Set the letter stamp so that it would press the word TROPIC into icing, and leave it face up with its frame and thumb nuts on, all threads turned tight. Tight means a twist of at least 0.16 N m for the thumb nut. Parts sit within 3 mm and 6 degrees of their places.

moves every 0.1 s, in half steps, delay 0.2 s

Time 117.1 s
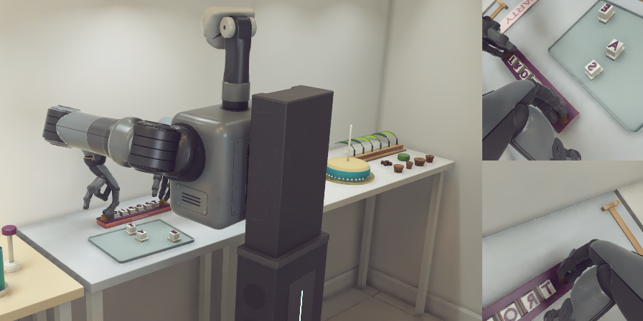C517 R441672723477589461529544585052t517512624i527581625m506582624r487541566e535613719 L400674686465589471424455453052t516487624i527419624m506418624r487460567e399592609

R505494496496458500500 L499492494499458502500m500496501e490480489
R513496494497410501500i500502500m500501501 L506494487499410502500i500501500m500498500e479474473
R520498494497388501500i500498500m500498500 L511496486500388500500i500505500m500501500e475476468
R520498498497382501500i500495500m500497499 L515500488500384500500m500504499e479470466
R518500504499384502500 L515500491500384500500i500504500m500504499e483462471
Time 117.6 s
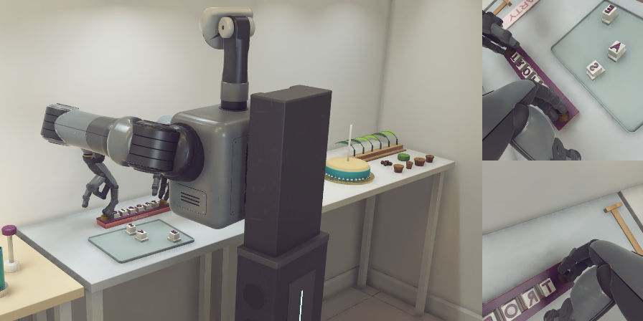C517 R442672722484589457517546587057t517512624i527587625m506585626r487541566e536612719 L400673685470588464432454443057t516488624i527414625m506414626r487460567e399590608

R518500509499384502500i500497500m500498499 L518500494501382498500m500503499e487460476
R517500510499382502500i500498500 L519500500503382499500i500501500
R513500513500384500500 L520500503501382498500
R508500517500384500500 L519500507501384498500
R505500519500382500500 L514500511500384500500e513466510
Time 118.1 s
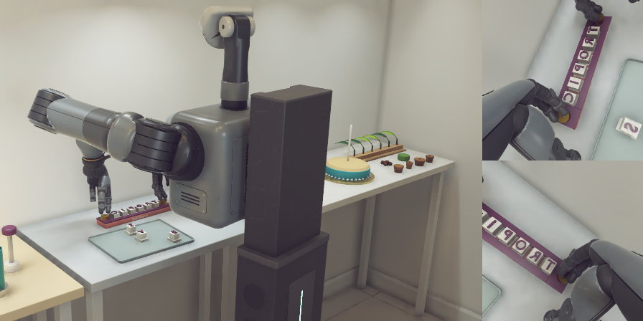C517 R448671724531588465430546555053t517512624i527581625m506581625r487541566e541606720 L406673684517589457519454413052t516488624i527419625m506418625r487460567e395581601

R503500518500382500500 L512502515500382500500e516474519
R500500519500384500500 L510500518501382498500e519482523
R494502517499384502500 L508500517501382498500e521488527
R491500515500382500500 L503500518500382500500e523496531
R485498512500384500500 L497502520500384500500e524504534
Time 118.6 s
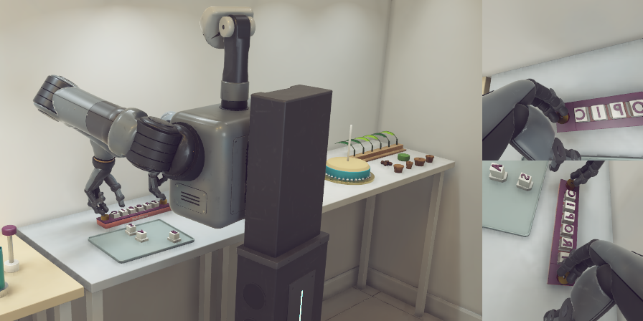C517 R449671731545588512419546464052t517512624i527581625m506581625r487541566e533605721 L411673688547588496586454477052t516488624i527419625m506418625r487460567e398574604

R484500511500392500500 L496500518500392500500e525504532
R490498505500432500500 L496498510500432500500
R497496501500476500500 L499496502500476500500
R500496500500496500500 L500496500
hold
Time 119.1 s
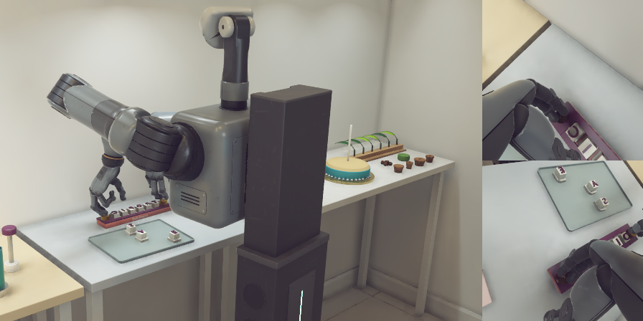C517 R445671734521589541474546415052t517512624i527581625m506581625r487541566e524606721 L409673694534589532573454550052t516488624i527419625m506418625r487460567e404574612

hold
hold
R501504503 L499504502
R501510506 L501510503
R501518503 L502518501
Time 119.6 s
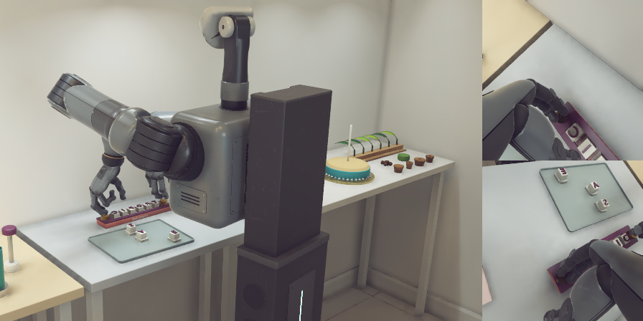C517 R445671734521589541475546415052t517512624i527581625m506581625r487541566e524606721 L409673694534588532573454550052t516488624i527419625m506418625r487460567e404574612

R502524501500506500500 L503524499500508500500
R507520497501540498500i500501500 L504518493500548500500
R511518497501576498500i500503500m500503500 L506516487498592499500e482500480
R514516497501592498500i501505500m500504501 L505516484498614499500i500498500e477498469
R515514495501596498500i501507501m500506502 L502514482498618499500i500496500m500496501e475506468
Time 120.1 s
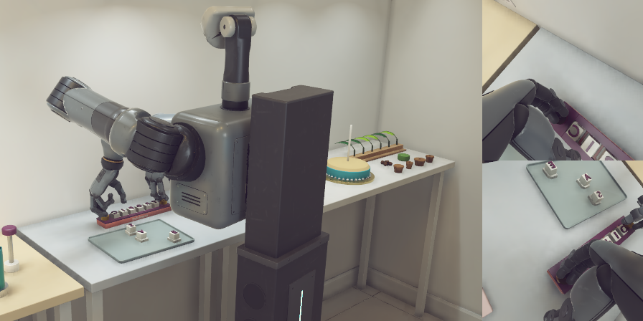C517 R446673734528589537458546422048t517512624i526576624m506577623r487541566e524607720 L410675692540589524584455531050t516488624i526421624m506421624r487460567e403576612

R511514493501596498500i501508501 L497512482498618499500m500495501e477510469
R509516489499596497500i501508501m500506502 L493512481497618498500i501494501e480518476
R506516490499596497500i501509500m500507502 L489512484497618498500m500493502e482526480
R503516488499596497500i501510500 L484514488497618498500i501494501e486532484
R501516487500596496500i501511500m500507502 L480514490498618499500i501493501e491536495
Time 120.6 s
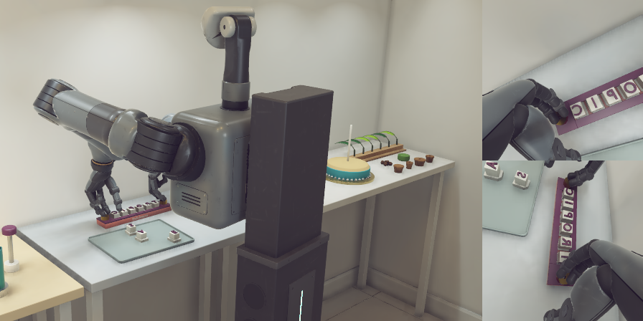C517 R449673730545589506414545474049t517512624i526577625m506578624r487541566e533607720 L410675687541589480573455448049t516487624i526422624m506422624r487460567e397576604

R498516487500596496500m500508502 L478514494497618498500m500493501e497540501
R496516488498596496500i501511500 L476514497496618500500i501492500m500492501e503546511
R493518489497596498500m500508502 L476516501496618500500i501492500e511544521
R489518491498598496500 L478516505496616500500i501492500e517540527
R488518493498596496500i501510500m500508502 L478516510497616501500m500493501e522538532
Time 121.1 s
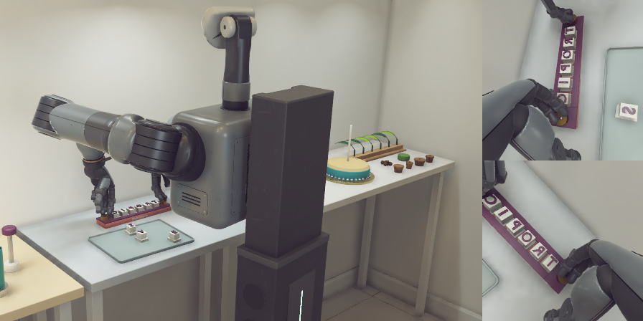C517 R448673724529589466430544557051t517512624i527579624m506580624r487541566e540607719 L404675684495589455477455414050t516487624i526421625m506420624r487460567e396585603

R487518494497596498500 L482516515496618502500m500493501e527536536
R486516496495590497500 L485514517496610502500i501493500m500493501e529528537
R489506498495558497500 L490504513497570501500e519510523
R496494500497514498500i501507501 L494492506497518501500i501493501
R504494500496464500500 L500490496499456502500
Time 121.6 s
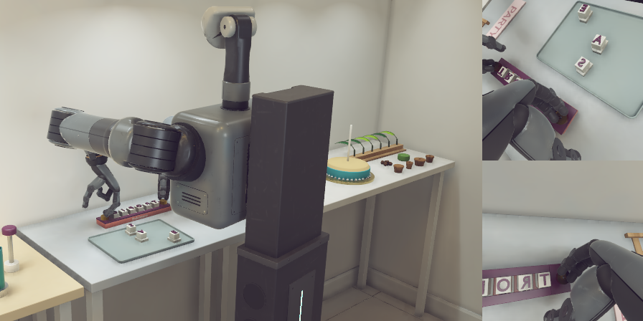C517 R443672723494589455495544589054t517512624i527583624m506583625r487541566e539611719 L399674688459589480415455474052t516487624i527419624m506419625r487460567e401593611

R512496503496426500500i500502501m500502501 L506494487499408502500i500498500e477476472
R517500503498410499500i500499500 L511498486500388500500i500505500m500504500e478472470
R513500506500406500500i499493500m500499500 L515498488500384500500i499506499m500506499e479466469
R513500510499406502500i499491499m500497499 L517500492501382498500i499505500e482464472
R512500512497406501500i499492499m500497499 L518500494501382498500i500503500
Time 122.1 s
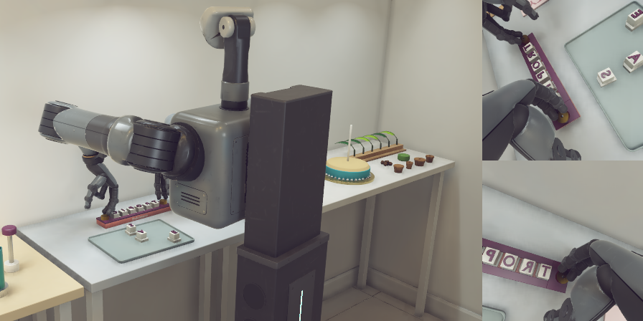C517 R446671723518589457453546575059t517512624i527589625m506586626r487541566e540608719 L401673685478588459446454430056t516488624i527415625m506415625r487460567e398589607

R508500514500404500500i500497500m500497499 L519500500501384498500
R506500513500404500500m500498499 L520500503500384500500e501462494
R502500515500406500500 L519500507500382500500e508462502
R501500517500406500500 L517500510503382499500e513464510
R498500515500406500500 L515502514501382498500e516476517
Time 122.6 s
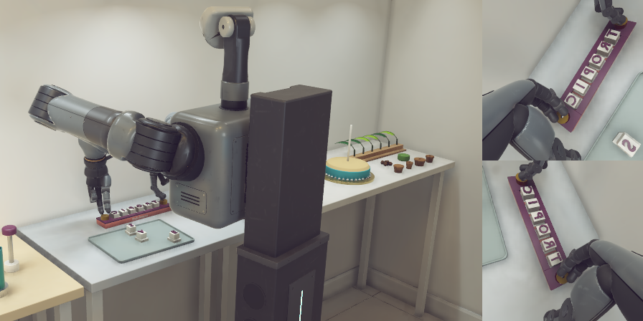C517 R449671728545588487412546511052t517512624i527581625m506582625r487541566e538606720 L407673684526588461538454420052t516488624i527419625m506419624r487460567e395579602

R494500513500404500500 L510500518501382498500e520482524
R491500511500404500500 L506500518500384500500e523488528
R490500513500406500500 L502500520500384500500e525494532
R489500510500406500500 L497500520500384500500e526502535
R488502509500412500500 L495502516500392500500e525506532
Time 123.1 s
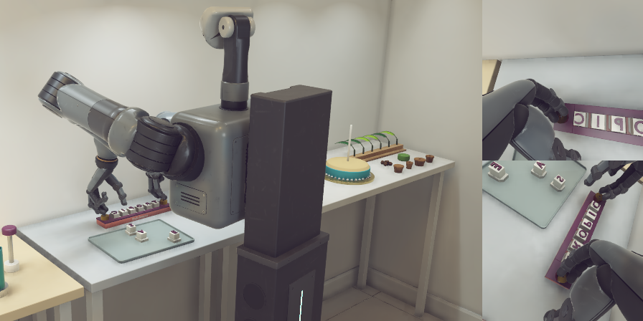C517 R448671733538588526436546438052t517512624i527581625m506581624r487541566e529607721 L411673690546588506589454497052t516488624i527419625m506419624r487460567e400572607

R492514505500446500500 L496514510500432500500
R498524499500488500500 L499524502500484500500
R507520497500536500500i500501500 L502520492500544500500
R511518497501576498500 L506516487500592500500e478502475
R514516497501594498500i501506500 L505514484498614499500i500497500e476500471
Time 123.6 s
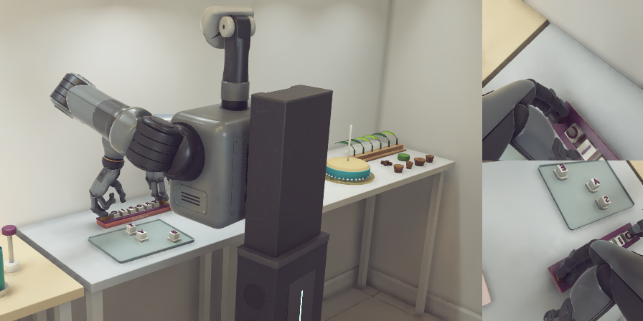C517 R445673735521589541473546415050t517512624i526578625m506579624r487541566e524607720 L409675694534589532575454548051t516488624i527420625m506420624r487460567e405574613

R515516495501596498500i501507500m500504502 L502514482498620499500m500496501e475504468
R513516494499598497500i501508500 L497514482498620499500i500495500e474516470
R511516493499598497500i501509500m500504502 L494512482497618498500m500495502e477520472
R510516492500598496500m500504502 L489512484497618498500i501494501m500494502e481528481
R506516490500598496500i501509501m500504503 L485514486497620498500e484532483
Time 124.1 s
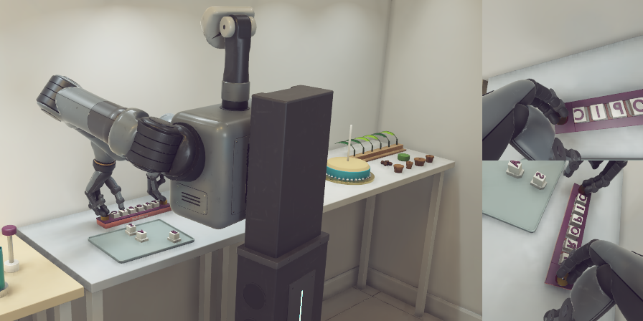C517 R448673731543589514420545459049t517512624i526577624m506579623r487541566e531608720 L410675688544589490582455465049t516487624i526422624m506422624r487460567e399574606

R505518489500598496500 L481514488498620499500i501494501m500493501e488540493
R503518488498598496500i501508500m500504502 L479516492497620498500e495544497
R500520488498598496500m500504502 L480516495496618500500e502548513
R497520489498598496500 L479518499496618500500m500494500e509546520
R496520488496598495500 L480518502494620501500e517544527
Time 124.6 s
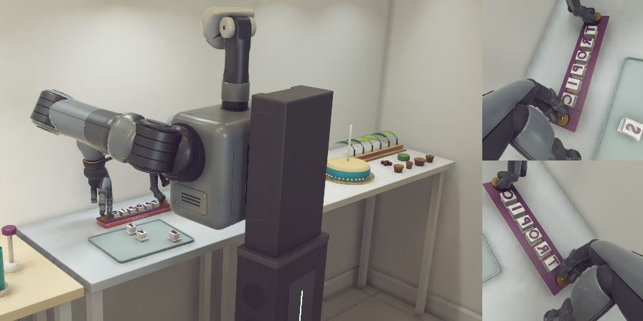C517 R448673726537590475418544536052t517512624i527580625m506581625r487541566e539607720 L405675684511589456507455411051t516487624i527419625m506419625r487460567e396582603

R496520488496598495500 L482518503494620501500e522544532
R492518490496598495500i500497500 L484518507494620501500e527538536
R490516494495592497500i499494500 L486518508494612501500m500498501e528530534
R493510493496558500500m500507502e489512498 L489512503496570502500i500497500e517514522
R495504492 L492506498496528502500i500498500m500498501
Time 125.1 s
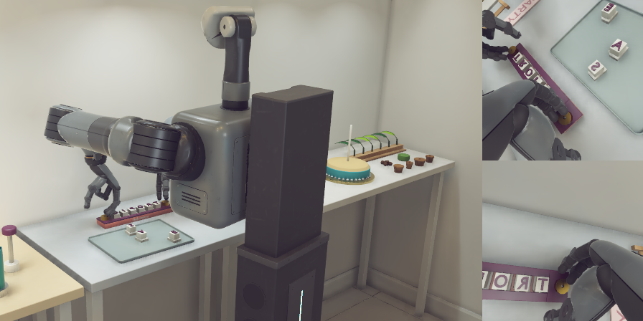C517 R444673723500589455484544588053t517512624i527585624m506579624r487541566e540610719 L400674688463589475420455461053t516487624i527418625m506417625r487460567e400591610

R497496493m500507502 L491498495
R497488493497500501500m500507502 L495490497499498502500i500500501m500499500
R497486498502490504500 L498484499512474503500i500501500
R500488504511480509500m500500499 L503486502527450502500i500503500m500502499
R502492504518468513500m500496498 L504490500536432499500m500503499e456466431
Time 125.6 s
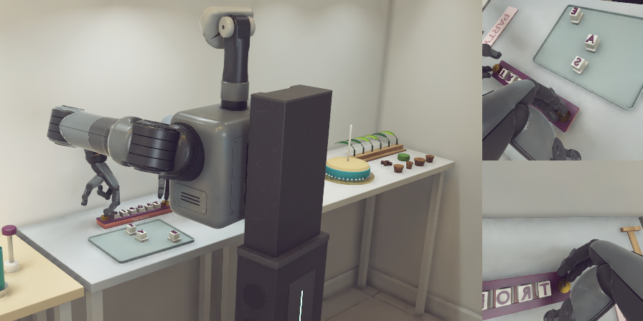C517 R443671722493589455497545589055t517512624i527581624m506586626r487541566e539611719 L398673689459589482414455475055t516488624i527416625m506416625r487460567e401592611

R502494504519460514500m500495498 L506492501540420496500
R503500507520458513500 L506496501538416495500
R502506508520460513500 L509502501534420495500e473508441
R500510507521456511500e518494494 L510508499531420491500e474570435
R500508507523452509500e524484496 L507508500531412491500e483604440
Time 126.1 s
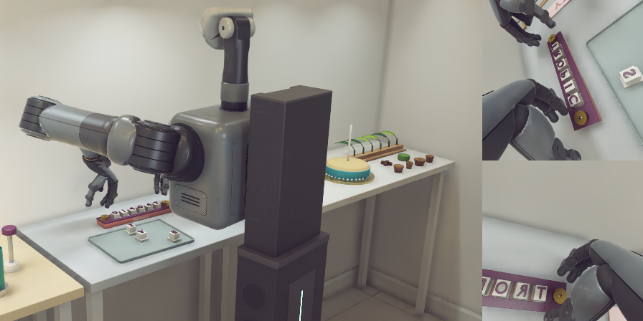C517 R443670725496595469463527589053t517512624i527581624m506582624r487541566e545608718 L400671689471595486454474415052t516488624i527419625m506419624r487460567e392584596

R500508504523450509500 L502506501529404492500e496594460
R500508507522450506500 L503504502527402491500
R504510509521452504500 L508506502523402489500
R502508508520456503500 L506506501520400486500
R500506504516464501500 L503506502515412488500e523544531
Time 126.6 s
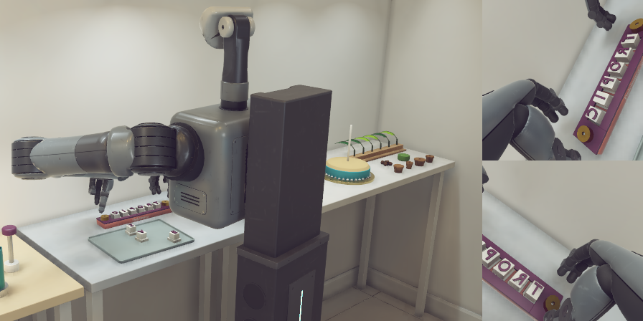C517 R443672727499599489425507566052t517512624i527581624m506581624r487541566e551605717 L403672689488599494534498406052t516488624i527419625m506419624r487460567e389604584

R501504503510476499500 L502506501509430489500
R501502503506486499500 L503504499504454493500
R499502502503494499500
L500500500500496500500
hold
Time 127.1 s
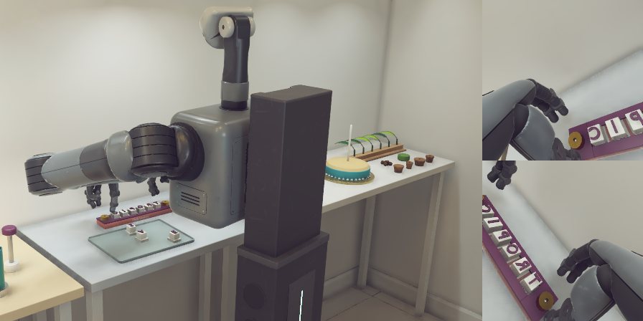C517 R444674729500600500411500546052t517512624i527581624m506581624r487541566e553603717 L405673690500600500583500445052t516488624i527419625m506419624r487460567e394615590

hold
hold
hold
R501498498
hold
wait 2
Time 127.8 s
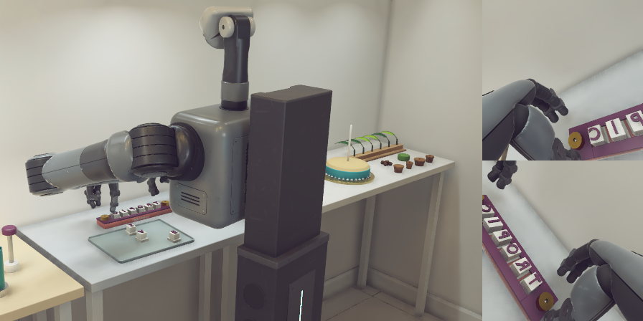C517 R443674729500600500411500546052t517512624i527581624m506581624r487541566e553603717 L405673690500600500584500445052t516488624i527419625m506419624r487460567e394616590

R507504488t500505500i500495500m500495500 L504512498t501495500i500505500m500505500
R512508477t500510500m500490500 L505524496t501490500i499510500m500510500
R509512482t500505500i500495500m500495500 L505522496t501496500i500502500m500501500r500500499
R504512493t500504500i500496500m500495500 L501514498i500502500m500501500r500499500
R501514498t500503500i500496500m500497500 L500514500t500497500i500503500m500503500r500499500
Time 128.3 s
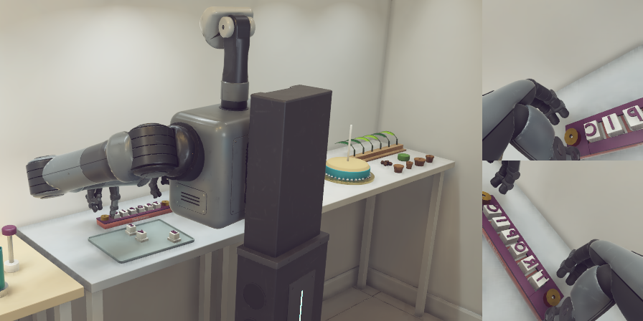C517 R445675726500600500411500546041t517518624i526577624m506575624r487541566e554603716 L405677690500600500584500445040t517482624i526425625m506425624r487460567e395617590

R500516500i500496500 L500516500m500505500r500500501
R500516500i500499500m500499500 L500514500t500499500i500501500m500501500
R500512500i500499500 L500512500t500496499i500503499m500501499r500500499
R500506500t500502499m500499500 Lt500499500i500501500m500501500r500500499
Rt500506499i500497500m500497500r500500499 Lt500497500i500503500
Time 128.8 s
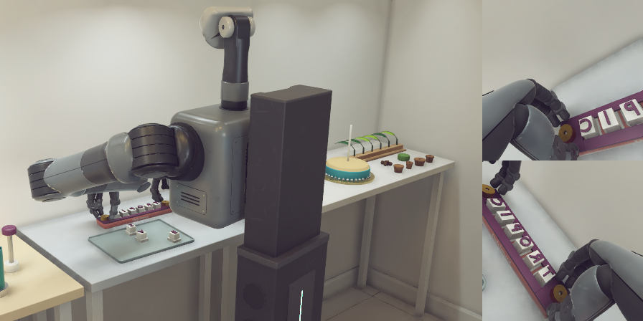C517 R445679725500600500411500546034t517522624i526572624m506571624r487541566e554605716 L405680690500600500584500445036t517479624i526427625m506427624r487460567e395619590

Rt499500500i500499500m500500501r500500501 Lt500495499i500504499m500503500r500500498
Rt500498500m500501500 Lr500500497
Rt500500501i500498500m500498500r500500501
R503502499t500507500i499493500m500492500 Lt500495500r500500498
R503500499t500511500i499489500m500489500 Lt500495499i500501500
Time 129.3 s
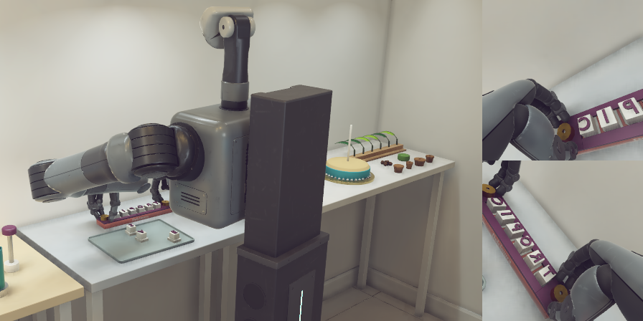C517 R445679725500600500411500546031t517523623i526571624m506570624r487541567e554606716 L405681690500600500584500445028t517476623i526431624m506430624r487459564e396619590

Rt500505500i499490500m500495500 Lt500495499i500502500m500501499r500500498
Rt500499500i500498500m500501500 Lt501494499m500502499
R500502500t501512496i500496498m500494497r500500498 Lt501494499i500503500r500499498
Rt503525491i499491496m500488494r500500497 Lt501493499m500502500
Rt504533486i499485494m500483492 Lt501492498i500504499
Rt504531487r500500497 Lt501491498i500505499m500502500
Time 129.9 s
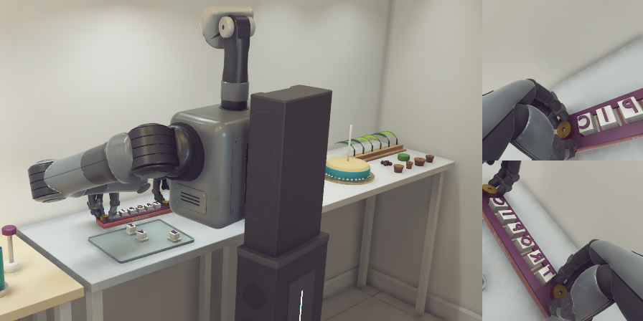C517 R445679725500600500411500546020t517528624i525564625m506565625r487541567e554606716 L405681690500600500584500445025t517474623i525432624m506432623r487459561e396619590

Ri499485495m500484493r500500497 Lt501490497m500503499r500500499
Rr500500497 Lt501489497i500505499
Rr500500497 Lt502488497i500506499m500503499
Lt502487496
Rr500501497 Lt502483495i499511498m500508498r500500499
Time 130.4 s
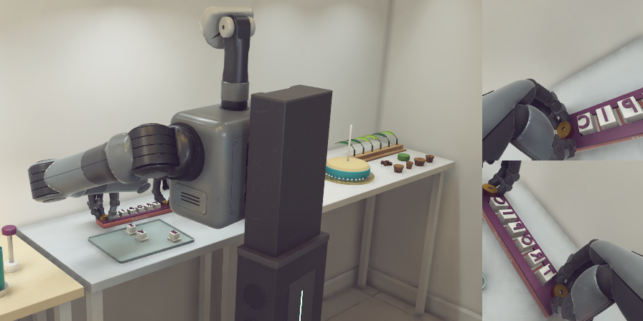C517 R445679725500600500411500546016t516531623i525563624m506563624r487541562e554606716 L405681690500600500584500445024t516473623i525432624m506432623r487458560e396619590

hold
Lt501487496i499510497m500507498r500499499
Rr500501498 Lt502485496i499511497m500507498r500499499
Lt502483495m500508498r500499499
Lt502482494i499511497r500500499
Lt502480494i499513497m500510497r500500499
Lt503480493i499513496m500510496
Lt503479492i499514496m500511496
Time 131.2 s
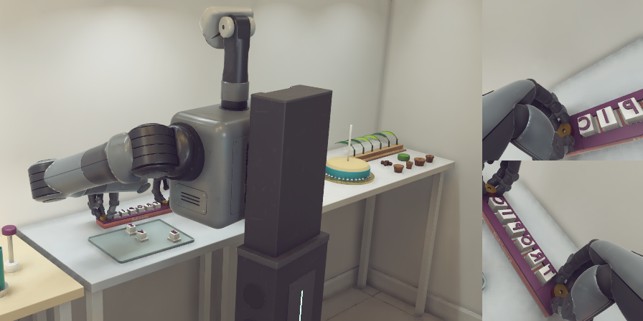C517 R445679725500600500411500546016t516531623i525563624m506563624r486542556e554606716 L405681690500600500584500445016t517467622i525435624m506436624r487458558e396619590

Lt503478491i499514495
Lt503477491i499515495m500511495
Lt503476491m500512495
Lt503475490i499516495
Lt504474489
Li499516494m500513494
Lt504473488i499517494r500500499
Rt506530487
L500502500500502500500
L502502501500512500500e493488493
L502500501500526500500
L502500501500532500500
L503500502500534500500
L503500502500534500500
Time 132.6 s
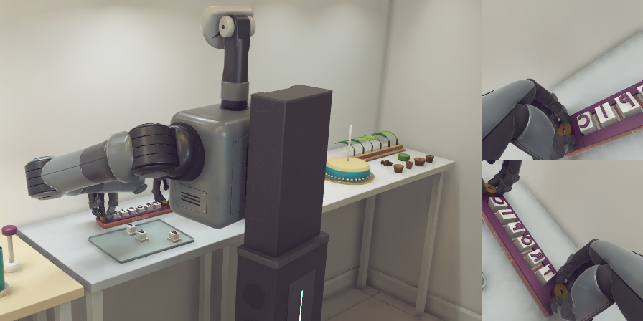C517 R445679725500600500411500546016t517531623i525563624m506563624r486542556e554606716 L405681690500600500576500435015t518467622i525435625m506436623r486458556e394617589

L505500503500534500500
L505500503500534500500
L508500502498532499500t498474489m500512495
L508500502499522497500
L508500502501510498500
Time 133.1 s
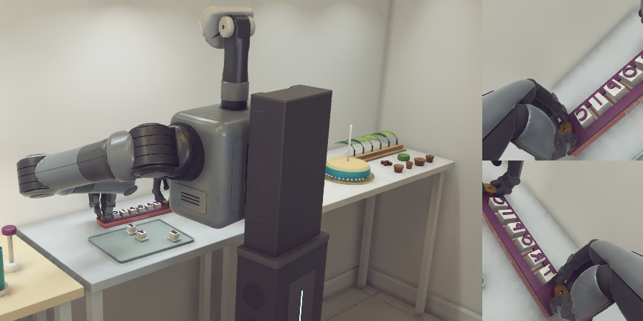C517 R445679726500600500411500546016t517531623i525563624m506563624r486542556e554605716 L405681689499600500554500416014t521467622i525434625m506437623r486458556e391614584

hold
hold
L503502502501492498500
R497498498 L503502502501482498500t496474489e504502509
L502502501501480498500
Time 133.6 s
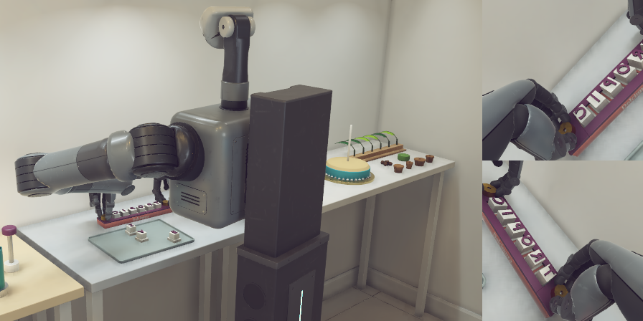C517 R446679726500600500411500546015t517531623i525562624m506563624r486542556e554605716 L405681689499600500550500413014t521467622i525434625m506437624r486458556e391613583

L500502500500482500500
R498498499500512500500
R498498499500526500500
R500498500502532501500
R501498503502532501500t503526490i499488496m500486494
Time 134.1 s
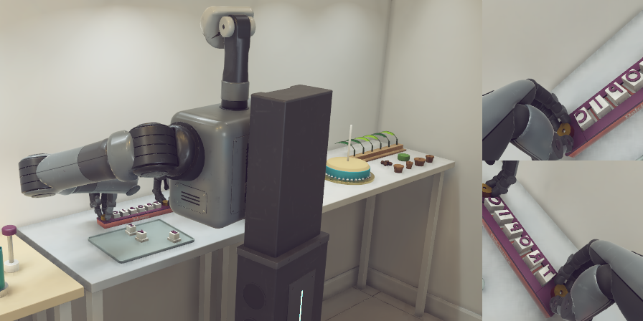C517 R446679726500600500414500552015t517531623i525563624m506563624r486542556e554606716 L406681690500600500562501421015t515467622i525435625m506435624r486458556e392615585

R501500503500532500500t504527489e488518500
R501500503500534500500t505530487i499486495m500484493
R502498501501534498500
R502498501501530498500
R502500501500518500500 Lt503474489m500514494
